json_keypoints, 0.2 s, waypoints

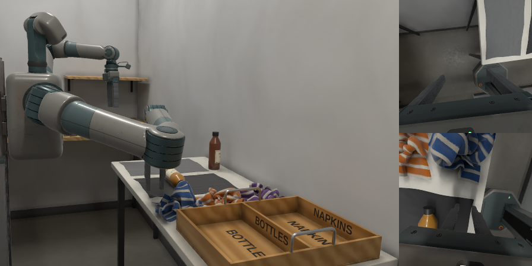R 427 -231 34, 0 0 -100, -100 3 0, 38. L 408 453 264, 3 -8 -100, 2 -100 8, 128. Base. Camera 32 -1506 445, 40 90 -16, 92 -40 4
{"right": {"points": [426.2, -231.4, 154.1, 455.7, -232.4, 34.2, 397.5, -230.4, 34.0]}, "left": {"points": [404.9, 462.5, 383.5, 409.5, 378.9, 270.1, 406.6, 526.3, 257.8]}, "base": [0.0, 0.0, 0.000]}

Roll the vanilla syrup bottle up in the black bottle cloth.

{"right": {"points": [426.1, -231.6, 154.0, 455.5, -232.6, 34.0, 396.8, -230.6, 34.0]}, "left": {"points": [390.2, 485.6, 351.6, 396.1, 390.5, 247.8, 396.4, 535.9, 220.1]}, "base": [0.0, -1.0, 0.000]}
